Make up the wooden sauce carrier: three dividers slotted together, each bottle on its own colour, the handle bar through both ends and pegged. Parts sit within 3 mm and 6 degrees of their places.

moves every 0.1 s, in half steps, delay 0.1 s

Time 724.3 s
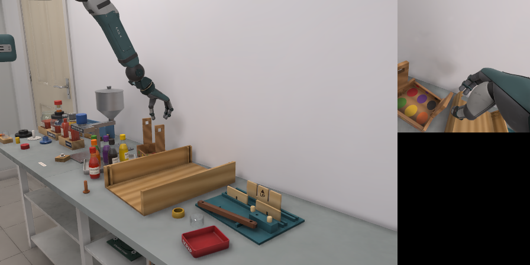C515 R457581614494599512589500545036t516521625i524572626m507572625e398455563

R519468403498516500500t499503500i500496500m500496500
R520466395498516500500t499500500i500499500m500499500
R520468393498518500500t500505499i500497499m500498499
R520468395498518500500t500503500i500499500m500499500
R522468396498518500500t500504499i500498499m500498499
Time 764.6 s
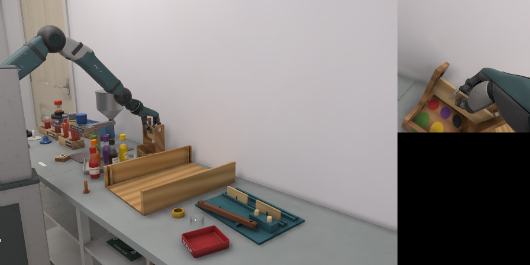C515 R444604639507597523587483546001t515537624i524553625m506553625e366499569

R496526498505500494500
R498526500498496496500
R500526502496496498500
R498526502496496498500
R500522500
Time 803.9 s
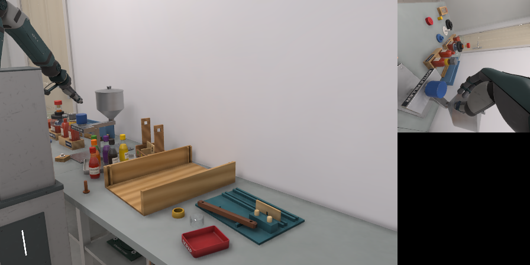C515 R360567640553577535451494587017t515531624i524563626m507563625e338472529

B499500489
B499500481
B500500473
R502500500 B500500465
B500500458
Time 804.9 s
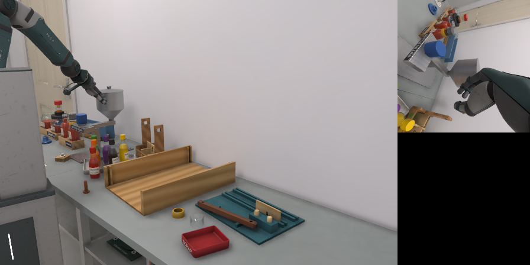C515 R394567632560577521473494596017t515531624i524563626m507563625e346472529

B500500425
R500500500500500500500 B500500422
R500500500 B500500418
B500500416
B500500415
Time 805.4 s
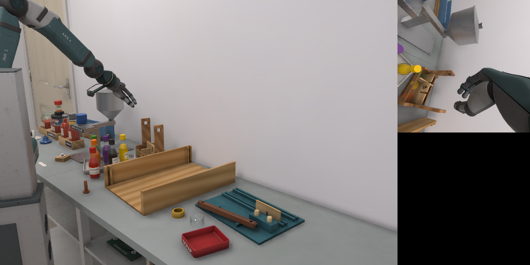C515 R430567613563577504501494600017t515531624i524563626m507563625e356472528

B500500414
B500500415
B500500416
B500500418
B500500420
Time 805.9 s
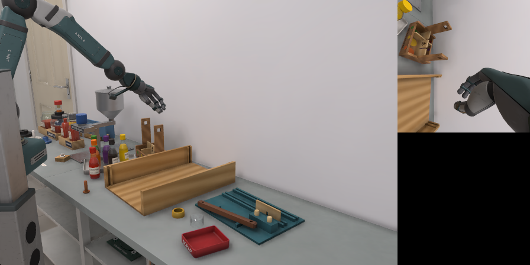C515 R463567580561577484532494595017t515531624i524563626m507563625e366472522

B500500424
B500500428
B500500433
B500500438
B500500444
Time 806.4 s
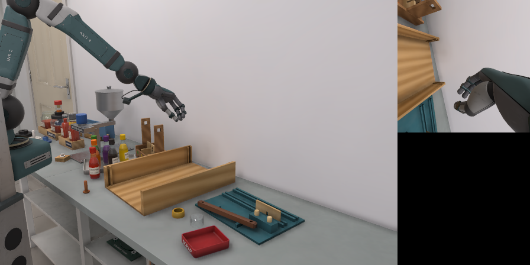C515 R482567545555577468557494582017t515531624i524563626m507563625e373472515

R500500500 B500500451
B500500458
B500500464
R500500500 B500500472
R500500502 B500500480
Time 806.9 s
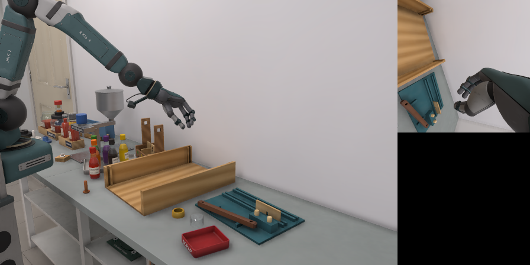C515 R489567520548577459570494571017t515531624i524563626m507563625e376472510

B500500489
hold
hold
R508506497t500498500i500502500m500502500 B500500500
R518512496t500496500i500504500m500504500
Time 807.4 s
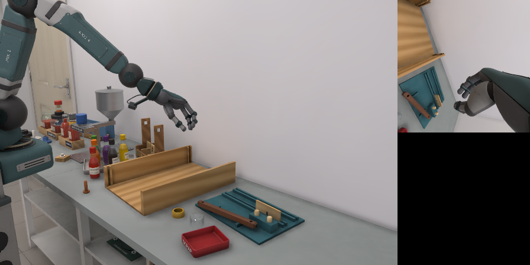C515 R490567514547577457573494568017t515531624i524563626m507563625e377472509

R537524491500502502500
R554534485500504502500
R570546480500504502500
R580552477500504502500
R585556476498504502500
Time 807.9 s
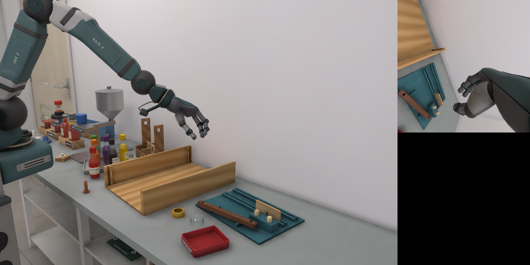C515 R501574511544578456574496567025t514527624i524567626m507567625e390477509

R587558476498504500500
R587558476500504500500
R587558476500504502500
R587556476
R587556476498502500500
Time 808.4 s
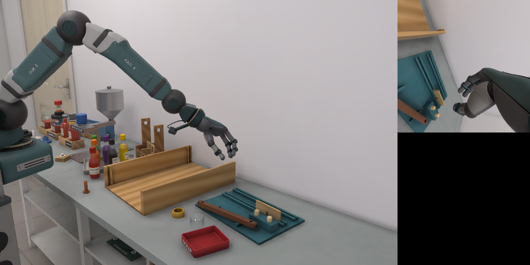C515 R524590505541579453577498564025t514527624i524567626m507567625e412493507

R587556476498502500500
R585556476500502502500
R572558481500502502500
R555560487
R531556493
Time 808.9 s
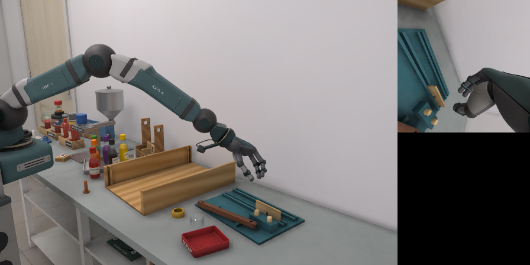C515 R546605498537579452579500561025t514527624i524567626m507567625e429517505

R512548499
R502534500500500498500
R500522502
hold
hold
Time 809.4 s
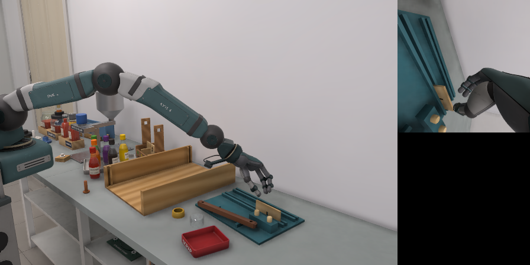C515 R550616497538579452579500561025t514527624i524567626m507567625e433528504

hold
R500500500
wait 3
R502506502
R504516502
R504530502
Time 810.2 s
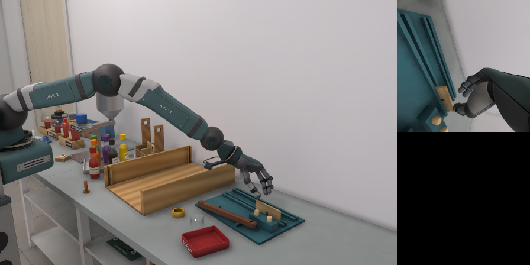C515 R550618498538579452579500561025t514527624i524567626m507567625e433529504

R504538502
R504540500
R502536500
R502526498
R502516500
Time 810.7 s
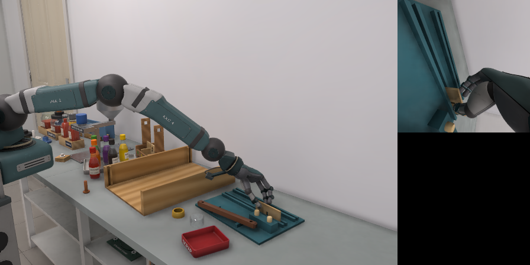C515 R551627498538579452579500561025t514527624i524567626m507567625e435536505

R500508500
hold
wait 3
Rt501506500i500494500m500495500
hold
Ri500494500m500495500
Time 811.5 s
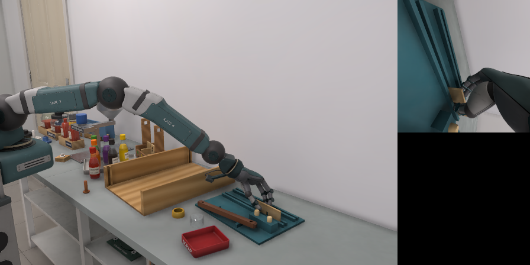C515 R551628498538579452579500561023t515528624i524566626m507566625e435538504

Rt500505500i500494500m500495500
Rt500504500i500494500m500495500
Rt500504500i500494500m500495500
Rt500504500i500494500m500495500
Rt500504500i500494500m500495500
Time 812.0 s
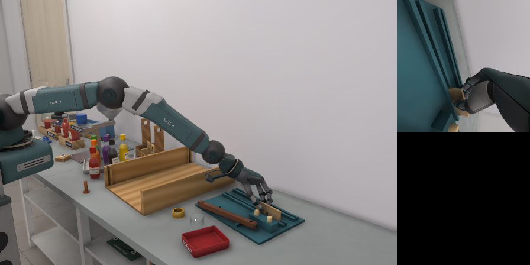C515 R551628498538579452579500561006t515535624i524556626m507558625e435538504

Rt500501500i500498499m500495500
Rt500502499i499496498m500499499
Rt500509497i498493497m499497498
Rt501517494i498493497m499496497
Rt502521492i498492496m499494496
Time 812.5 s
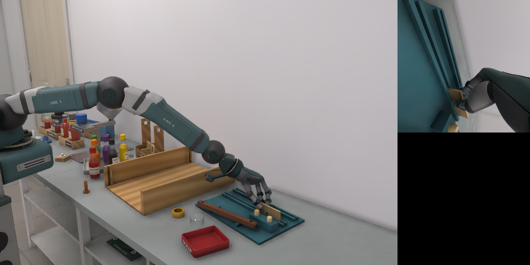C515 R551628498538579452579500561002t515535625i524552626m507553625e435538505

Rm500495497
Rt502519493i498492496
Ri498492496
Ri498492496
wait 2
R498490498
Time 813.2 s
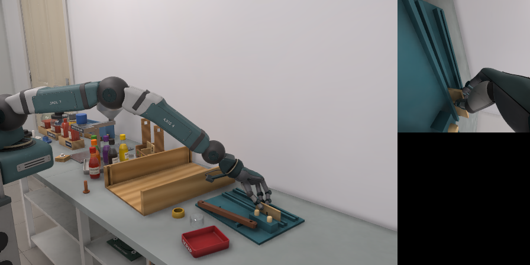C515 R551628498538579452579500561001t515537624i523552626m507553624e435538505

R498478498
R500456500
R498438502
R488420501
R476408502i499494497m499493497
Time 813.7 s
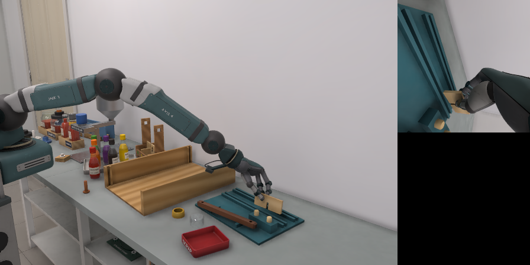C515 R551618498538579452579500561001t514537624i523551626m507554624e434532505

R464404503
R456406502
R454408502
R454406502
R454408502
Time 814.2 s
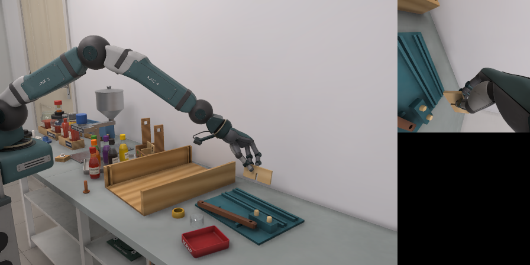C515 R540593498538579452579499561001t514537624i524550626m507554625e424509505

R454410502t505518493i498495497
R458416500
R462426500
R470442499
R478454500
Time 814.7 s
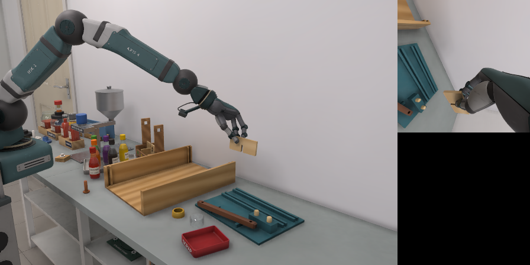C515 R529572499538579452579499562001t514536624i523550626m507554624e410491505

R486468499
R490480499
hold
hold
hold
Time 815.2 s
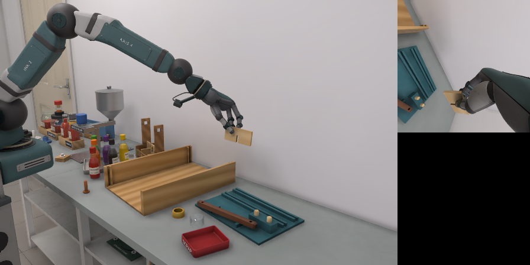C515 R526566499538579452579500561001t514536624i523550626m507554624e404487505

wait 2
B500500505
B500500513
Rt506519493i499495497m499492496 B500500523
R500498502 B500500533
R500500502498498500500 B500500542
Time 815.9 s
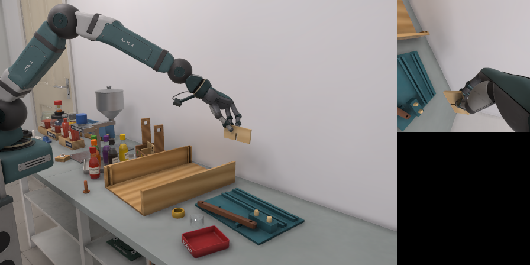C515 R526566507540579454576500565001t514536624i523550626m507553624e404487507

R500500502 B500500550
R500500502500500500500 B500500557
B500500564
R498500502 B500500570
B500500575
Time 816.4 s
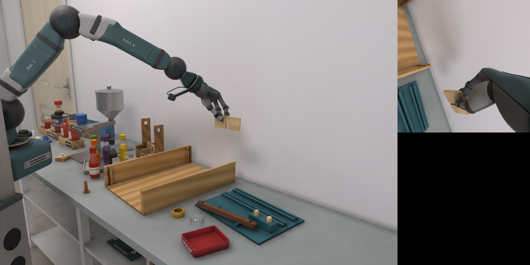C515 R519566544549579463561500579001t515536624i523550626m507553624e400487519

B500500579
R500498500 B500500581
B500500583
B500500583
B500500583
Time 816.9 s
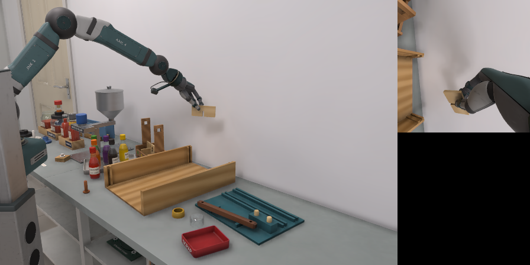C515 R497566593558579479535500594001t515536624i523550626m507553624e391487534

B500500581
B500500578
B500500574
B500500569
Ri499496498 B500500563
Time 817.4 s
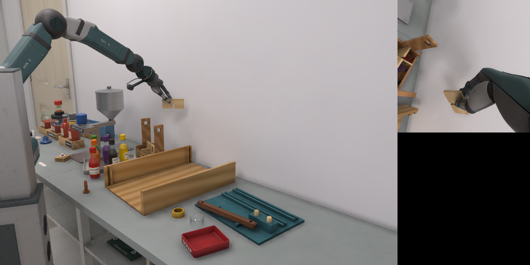C515 R462565633561579496507500600001t515536624i523550626m507553624e377487546

B500500556
R500500500 B500500549
B500500540
B500500531
R500500500 B500500521
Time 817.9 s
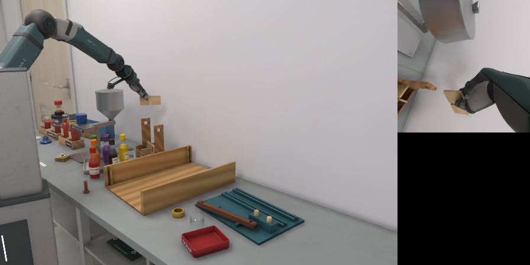C515 R434566652561579507488500599001t515536624i524551626m507553624e366487551

R502500498 B500500512
B498500505
B492500505
B482500510
B470500517
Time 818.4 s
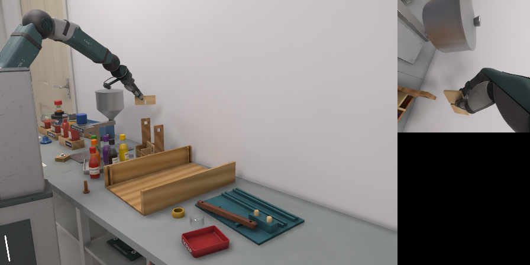C515 R429566654561579509484500599001t515536624i524551626m507553624e364487551

B460499523
R500498498 B452499528
B445498531
B439498534
B435498537
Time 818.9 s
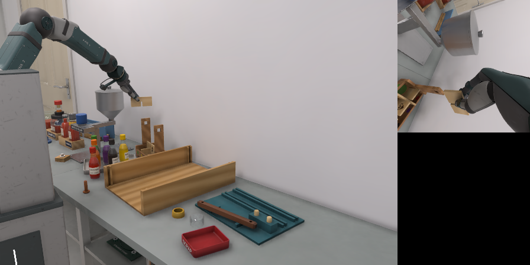C515 R426566641560579515475500597001t515536624i524551626m507553624e371487534

R500500500 B432498538
B430497540
B431497540
B434497538
B438498534
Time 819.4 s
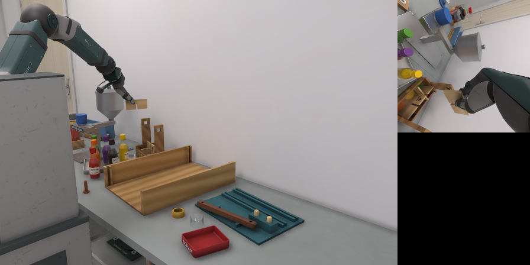C515 R425565621557579524461500592001t515536624i524551626m507553624e385487508

B443498531
B449498528
B458499524
B467499517
R502502502 B477499512
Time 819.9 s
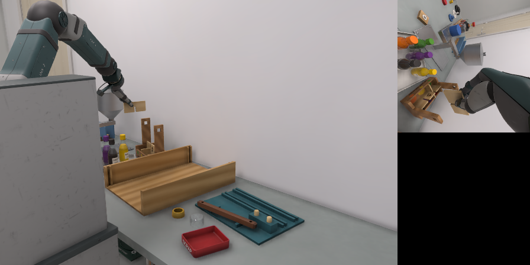C515 R426565606554579530452500587001t515536624i524551626m506553624e399487489

B488499507
hold
hold
hold
R500498498
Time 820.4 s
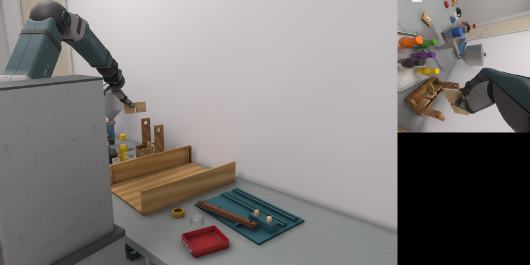C515 R427566604554579531450500587001t515536624i524551626m506553624e402487485

Rt506520493i499496498m499492496
hold
hold
hold
R504506504 B500500500
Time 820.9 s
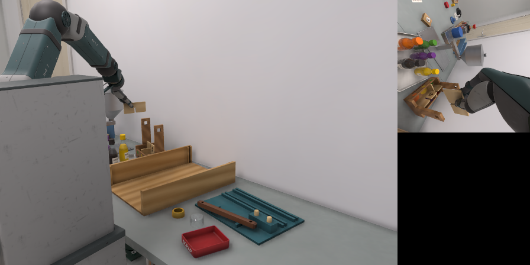C515 R426566604553579531450500587001t515536625i524551626m506553624e402487485

R507516511
R514530521502502500500
R519542532504504502500
R526556545504506502500
R529568551504506502500
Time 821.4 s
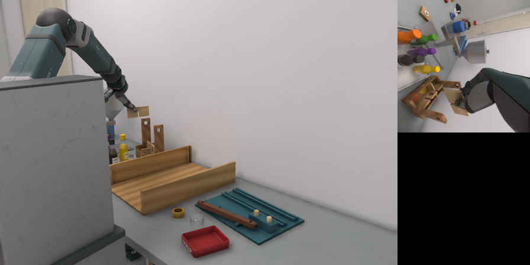C515 R429573610553579531452498588001t515536625i524551626m506553624e404491490

R533574553506506503500
R533574555506506501500
R533574555506504501500
R529574551506504501500
R524572540506504501500
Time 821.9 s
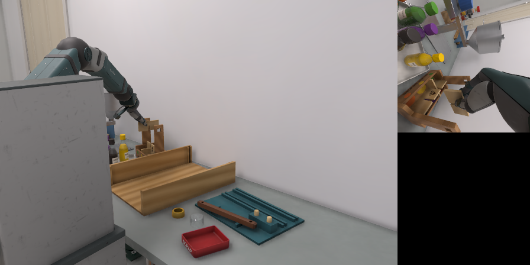C515 R438592624553579531457494590001t515536625i524551626m506553624e408510504

R518568528
R511556515502502500500
R503546508
R500530504
R500520500
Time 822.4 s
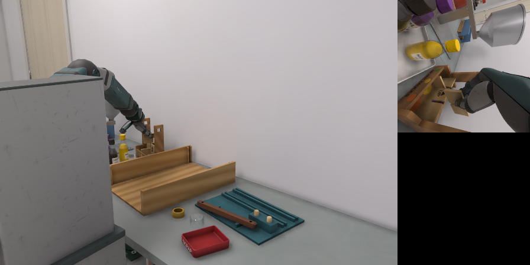C515 R441608630553578531458492591001t515536625i524551626m506553624e411526511

R500508500
hold
hold
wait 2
R500504500498500500500
R502508500
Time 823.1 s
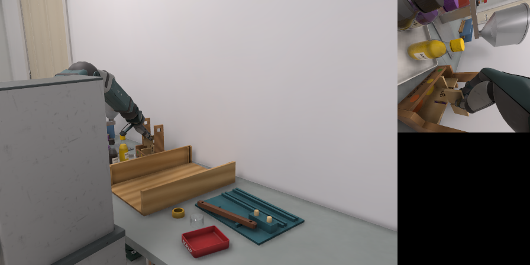C515 R441609630554578532458492591001t515536625i524551626m506553624e411527512

R502510500496498498500
R502510500496498498500
R502510500
R500512500
hold
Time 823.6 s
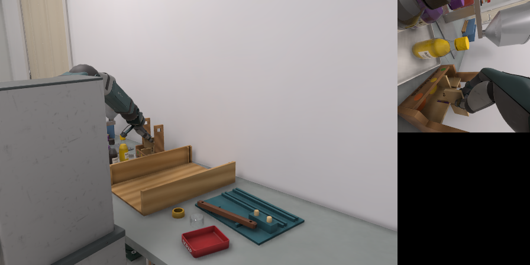C515 R442612630554579530457495590001t515536625i524551626m506553624e411530512

R500502500
hold
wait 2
R500500500
R500504500
R502508500498500500500
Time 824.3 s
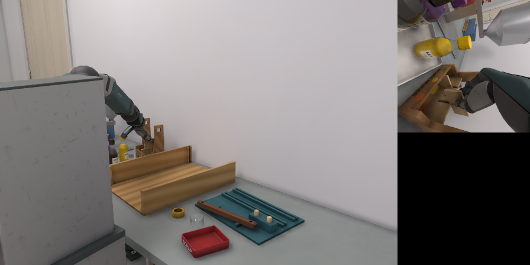C515 R442613630554579530457495590001t516536625i524551626m506553624e412530512

R502510500
R500510500
R498512500
R498512500
R500512498
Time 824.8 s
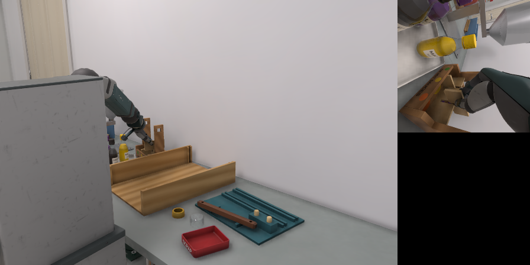C515 R442616630554579529457496590001t516536625i524551626m506553624e412533513

R500510500t504520493i499496498
R500510500
R500510500
R500512500
R500512500
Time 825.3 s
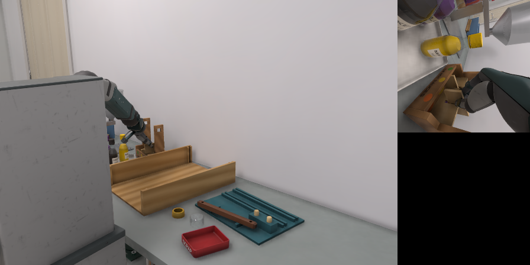C515 R442619630554579529457496590001t515536625i524551626m506553624e412534513

R500512500
R500510500
R500510500
R500510500
R500512500
